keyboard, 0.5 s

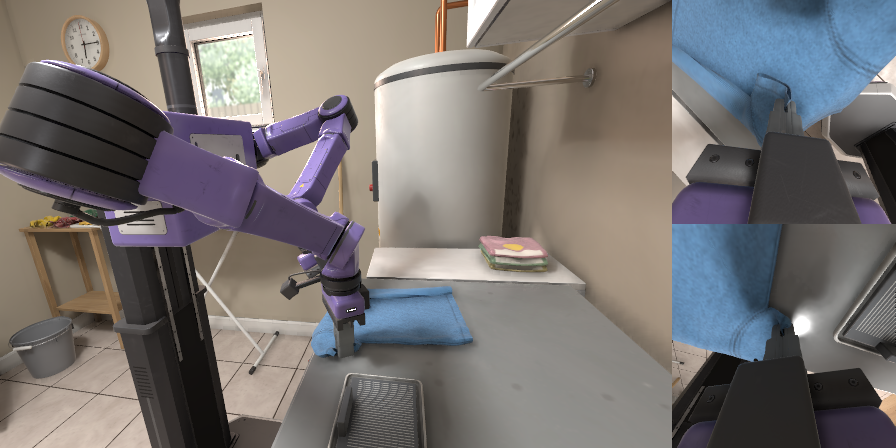R -7 358 482, -1 100 5, 30 5 -95, 3. L -9 330 635, 41 91 -9, -88 37 -30, 2. Base. Camera 1222, -2 25 97, 100 6 0

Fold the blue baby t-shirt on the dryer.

R> x3 L> a14 f3 s3 i2 e3 j2 x1
